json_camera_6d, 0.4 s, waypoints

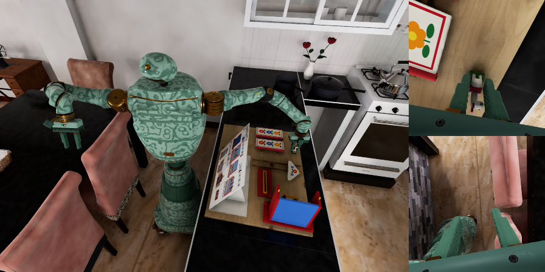R -590 43 1000, -2 92 40, -100 -4 5, 46. L 575 78 1419, 0 74 67, 100 4 -5, 22. Base. Camera 1071, -1 -74 -68
{"right": {"position": [-0.590, 0.043, 1.000], "rotation": [-0.056, 0.396, -0.917, -0.998, -0.037, 0.045], "gripper": 0.046}, "left": {"position": [0.575, 0.078, 1.419], "rotation": [0.062, -0.672, 0.738, 0.998, 0.039, -0.048], "gripper": 0.022}, "base": [0.000, 0.000, 0.000]}

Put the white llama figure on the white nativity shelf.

{"right": {"position": [-0.589, 0.043, 0.999], "rotation": [-0.054, 0.400, -0.915, -0.998, -0.039, 0.042], "gripper": 0.046}, "left": {"position": [0.575, 0.076, 1.417], "rotation": [0.062, -0.669, 0.741, 0.998, 0.034, -0.053], "gripper": 0.008}, "base": [0.000, 0.000, -0.001]}
